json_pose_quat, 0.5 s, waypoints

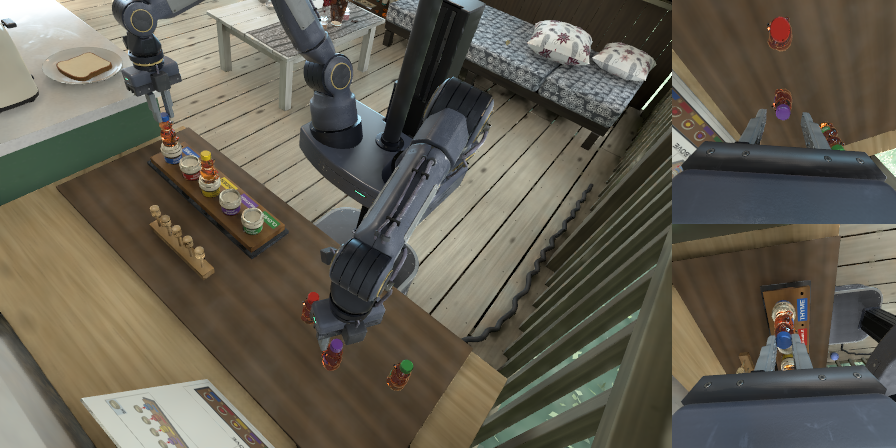R 494 -346 965, 0 11 -99, -100 3 0, 21. L 593 323 901, 0 0 -100, -87 49 0, 50. Base. Camera 888 457 1577, -55 -35 -75, -66 74 13
{"right": {"position": [0.494, -0.346, 0.965], "rotation": [0.038, -0.696, 0.716, 0.040], "gripper": 0.021}, "left": {"position": [0.593, 0.323, 0.901], "rotation": [0.001, -0.504, 0.864, 0.001], "gripper": 0.050}, "base": [0.000, 0.000, 0.000]}

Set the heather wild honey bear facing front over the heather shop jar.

{"right": {"position": [0.494, -0.345, 0.959], "gripper": 0.015}, "left": {"position": [0.595, 0.322, 0.887], "rotation": [0.001, -0.504, 0.864, 0.000], "gripper": 0.038}}
